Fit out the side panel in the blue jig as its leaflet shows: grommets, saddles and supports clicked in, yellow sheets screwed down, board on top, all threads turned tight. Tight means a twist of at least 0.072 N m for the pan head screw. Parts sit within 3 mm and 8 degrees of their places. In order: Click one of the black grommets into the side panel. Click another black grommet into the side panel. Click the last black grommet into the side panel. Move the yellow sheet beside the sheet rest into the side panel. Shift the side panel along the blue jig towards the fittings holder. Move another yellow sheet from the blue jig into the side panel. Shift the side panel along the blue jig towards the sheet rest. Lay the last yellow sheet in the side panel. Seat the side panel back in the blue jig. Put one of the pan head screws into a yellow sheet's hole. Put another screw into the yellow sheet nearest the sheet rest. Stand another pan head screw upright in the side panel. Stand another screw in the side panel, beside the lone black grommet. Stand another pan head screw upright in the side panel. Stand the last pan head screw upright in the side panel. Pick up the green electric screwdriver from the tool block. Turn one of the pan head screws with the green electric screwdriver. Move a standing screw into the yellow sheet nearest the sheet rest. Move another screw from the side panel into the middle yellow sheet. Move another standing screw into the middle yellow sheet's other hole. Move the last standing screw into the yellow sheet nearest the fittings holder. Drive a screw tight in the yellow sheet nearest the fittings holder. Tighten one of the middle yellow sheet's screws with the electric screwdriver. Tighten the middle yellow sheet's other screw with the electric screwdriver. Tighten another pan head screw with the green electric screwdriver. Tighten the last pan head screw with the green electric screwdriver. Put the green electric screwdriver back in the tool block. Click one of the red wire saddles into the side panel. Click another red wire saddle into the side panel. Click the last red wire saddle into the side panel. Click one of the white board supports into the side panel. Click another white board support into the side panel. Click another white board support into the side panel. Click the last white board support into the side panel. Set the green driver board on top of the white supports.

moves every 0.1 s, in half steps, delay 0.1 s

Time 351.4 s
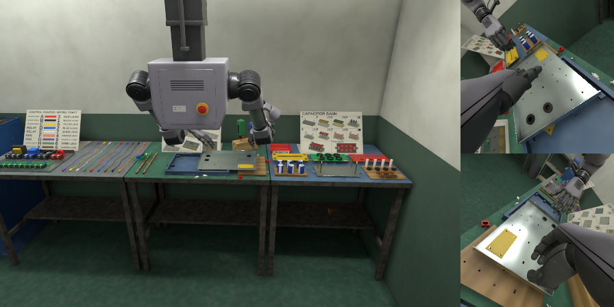C524 R541672665504600500400504506018t515530624i522563625m505563625r488564621l468564609e543629591 L452677671496600500400496507010t558403583i529369609m505387626r482375613l458387595e430630597

Lt478514509i498514508m500552441r505571440l514569462
Lt486510504i499508504l506534454
Lt493509501i500502501m500501489
Lt498509498i500501501m500500494r500499494
L493504502498498499500t497510495i500504502m500499495l500499495
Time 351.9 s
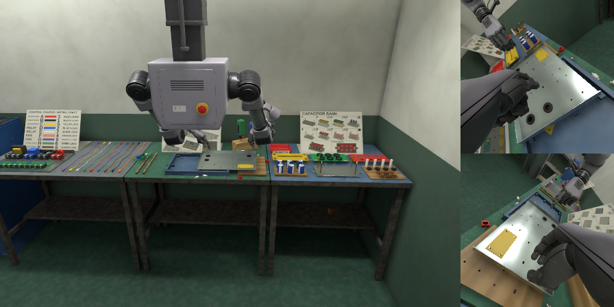C524 R541672665504600500400504506018t515530624i522563625m505563625r488564621l468564609e543629591 L452677671496600500400496507000t535410599i527386619m505461568r489463560l473465558e430630597

L466522512497486495500r500500499
L437542521498472491500t499504500
L422552523497466489500t499502500
L424552523497466489500t500501500
L438550523498470491500
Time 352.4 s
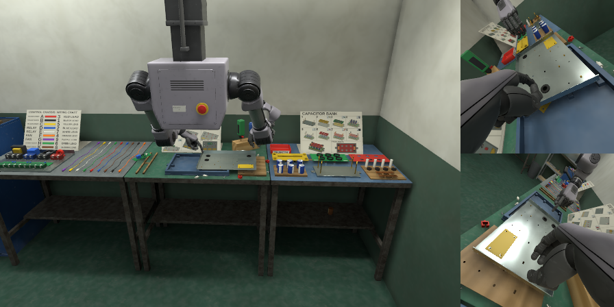C524 R541672665504600500400503506018t515530624i522563625m505563625r488564621l468564609e543629591 L441685674502600497401502489000t533421594i526390621m505460564r489462559l473464555e418632597

L456548517500478494500
L481550509501486496500
L503548503
L509532498
L504510499
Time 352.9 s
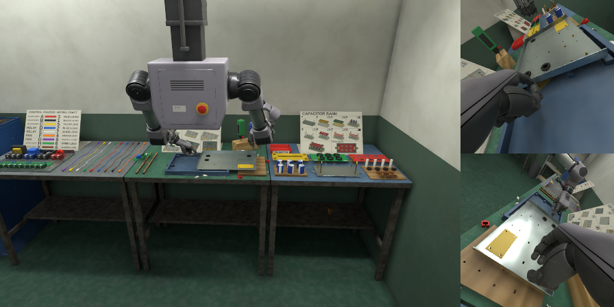C524 R541672665504600500400504506018t515530624i522563625m505563625r488564621l468564609e543629591 L432700678508600496404507472000t533422594i526390621m505460564r489462559l473464554e410632599

hold
hold
L508506500
L513512499
L513512499
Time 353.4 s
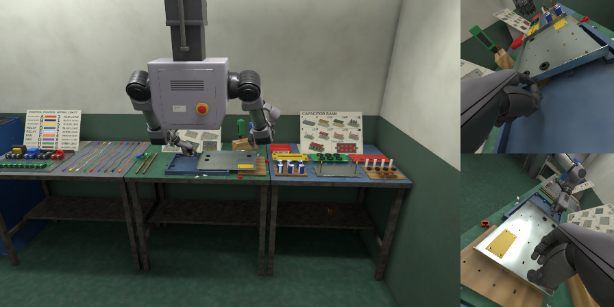C524 R541672665504600500400504506018t515530624i522563625m505563625r488564621l468564609e543629591 L433701678508600497404507472000t533422594i526390621m505460564r489462559l473464554e411631600

L509512498
L504512499
L502510499
hold
hold
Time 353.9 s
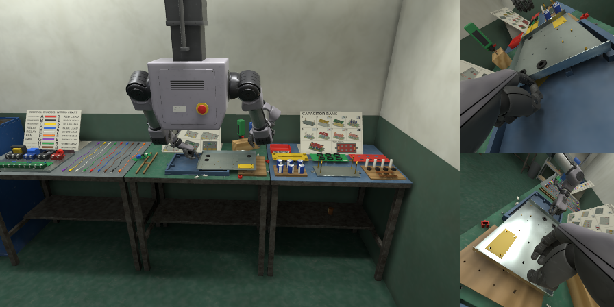C524 R541672665504600500400504506018t515530624i522563625m505563625r488564621l468564609e543629591 L435704678508600497404507472000t533422594i526390621m505460564r489462559l473464554e412631600

hold
L500502500
L500504500
L494504500
L486502498
L481502495
L481502495
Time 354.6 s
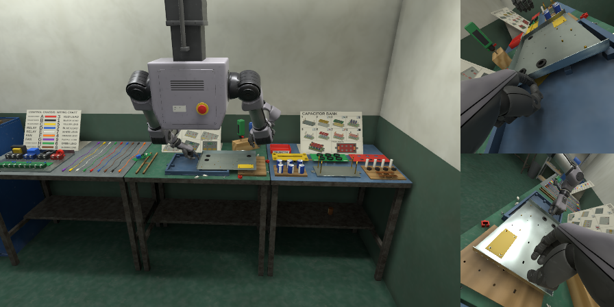C524 R541672665504600500400504506018t515530624i522563625m505563625r488564621l468564609e543629591 L434705678508600497404507472000t533422594i527389621m505460564r489462559l473464554e411631600

L476500496
L472500495499500504500i500502501
L470500494
L470500494499500504500i500503501
L470498494499500504500
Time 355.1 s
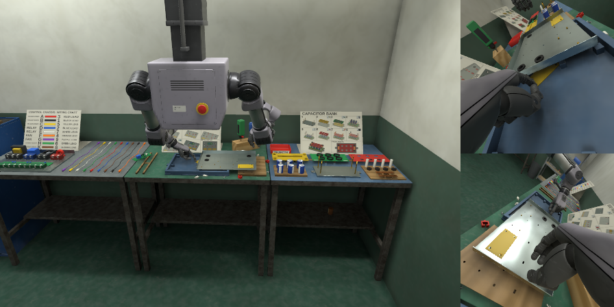C524 R541672665504600500400504506018t515530624i522563625m505563625r488564621l468564609e543629591 L427704676507600497404506472000t533422594i527388621m505460564r489462559l473464554e407632599

L470498494499500504500
L470500494499500504500i500502501
L470500494499500504500
L470500494499500504500
L470500494499500504500
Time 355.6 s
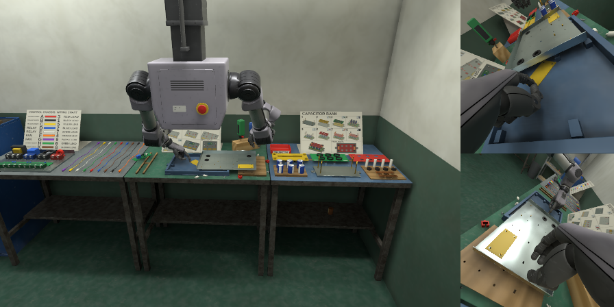C524 R541672665504600500400504506018t515530624i522563625m505563625r488564621l468564609e543629591 L419704675504600496404503472000t533422594i527389621m505460564r489462559l473464554e403633597

L470500494499500504500i500503501
L470500494497500503500
L470500494497500505500
L468498496
L469500494499500504500
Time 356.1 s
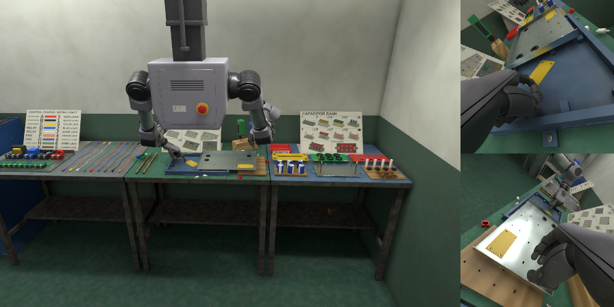C524 R541672665504600500400504506018t515530624i522563625m505563625r488564621l468564609e543629591 L411703674501600494404499472000t533422594i526390621m505460564r489462559l473464554e399632597

L473500493499502504500
L485500496
L494502498499500502500
L500502500
hold
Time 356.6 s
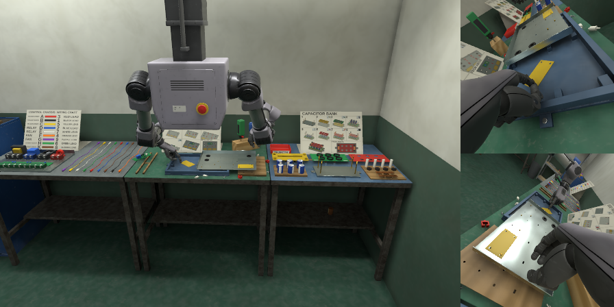C524 R541672665504600500400504506018t515530624i522563625m505563625r488564621l468564609e543629591 L405703672499600494404497472000t533422594i526390621m505460564r489462559l473464554e395632596

hold
L500482500
L500466500
L500474500i500499500
L502490501
hold
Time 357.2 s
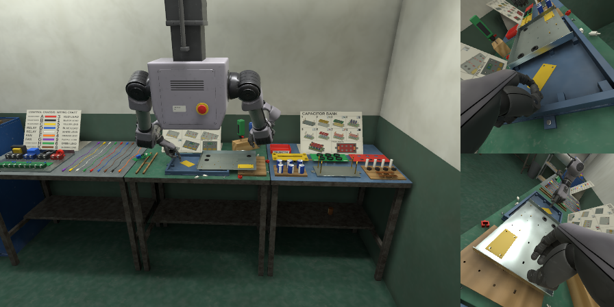C524 R541672665504600500400504506018t515530624i522563625m505563625r488564621l468564609e543629591 L405698672498600494404497472000t533422594i526392622m505460564r489462559l473464554e395633595

hold
hold
Lt500507508m500500501
Lt497528524i500502502m500499503r500500501
Lt491564532i500504503m500498507r500499504l500500502
Lt487572521m500499506r500499505l500499504
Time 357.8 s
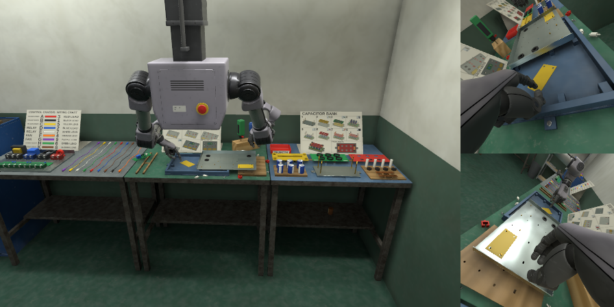C524 R541672665504600500400504506018t515530624i522563625m505563625r488564621l468564609e543629591 L405698672498600494404497472000t532438611i526391623m505459566r489462559l473464555e395633595

Lt490561505i500504501m500497507r500499505
Lt489538497r500498504l500499503
Lt493517496
L499500502t495507498
hold
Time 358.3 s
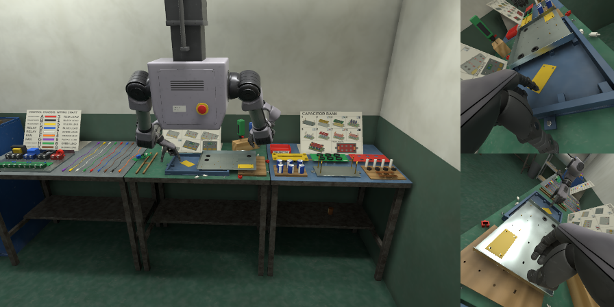C524 R541672665504600500400504506018t515530624i522563625m505563625r488564621l468564609e543629591 L405698672498600494404497472068t516509624i526396624m505456574r489460566l473463559e395633595

hold
hold
hold
L500464500t500495501i499505501
L500428500
L498420499t500496501
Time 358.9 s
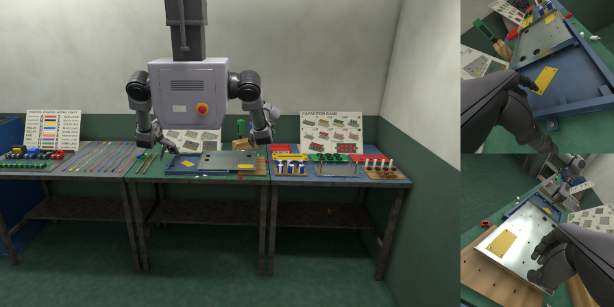C524 R541672665504600500400504506018t515530624i522563625m505563625r488564621l468564609e543629591 L405693672498600494404497472067t515509624i526398625m505456574r489460566l473463559e394633594

L500430500
L500458500
L500486500
hold
hold
hold
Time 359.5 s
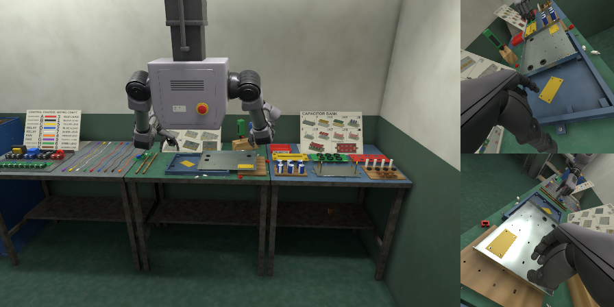C524 R541672665504600500400504506018t515530624i522563625m505563625r488564621l468564609e543629591 L405681672498600494404497472063t515507624i525400625m505456574r489460566l473463559e392634592

B500493500
B500481500
B500468500
B500457500
B500448501
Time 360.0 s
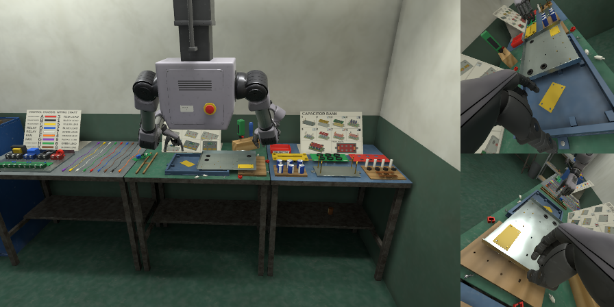C524 R548672665504600500400504506018t515530624i522564625m505563625r488564621l468564609e550629590 L412681672498600494404497472063t515507624i525400625m505456574r489460566l473463559e399634592

B500442501
B499439500
B499440500
B500442501
B500449501
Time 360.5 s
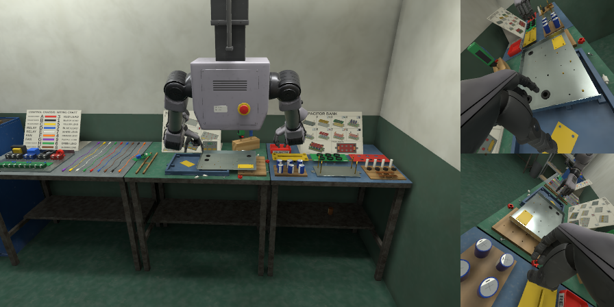C524 R580672663504600500400504506018t515530624i522564625m505563625r488564621l468564609e582629588 L444681669498600494404497472063t515507624i525400625m505456574r489460566l473463559e431634590

B500457500
B500468500
B500482500
hold
hold
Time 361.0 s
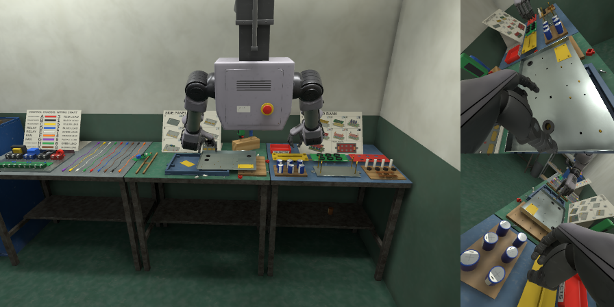C524 R602672662504600500400504506018t515530624i522563625m505563625r488564621l468564609e603629587 L466681668498600494404497472063t515507624i525400625m505456574r489460566l473463559e452634588

hold
hold
hold
hold
L469504508500484500500t500498500i500502500
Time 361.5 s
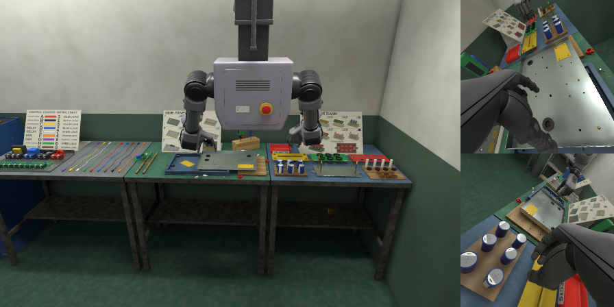C524 R601672662504600500400504506018t515530624i522563625m505563625r488564621l468564609e602629587 L464681668498600494404497472063t515507624i525400625m505456574r489460566l473463559e451634588

L440510515502468501500t500495500i499506500
L426512516502462501500t500492500i499509500
L424514515504462501500t500491498i499510497
L421514517506462500500t500490493i499510492
L418520514506462500500t500491491i500506493
